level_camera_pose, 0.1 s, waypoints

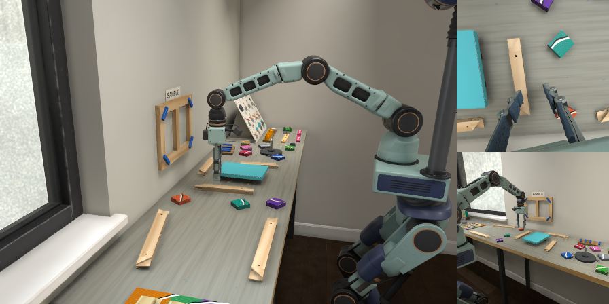R -37 474 1336, 1 100 -1, -5 -1 -100, 52. Base. Camera 1362, 0 28 96, 100 -1 0
R491619584501600499495499400052 B500500500

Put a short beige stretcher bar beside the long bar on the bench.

R487620593500600499482499402052
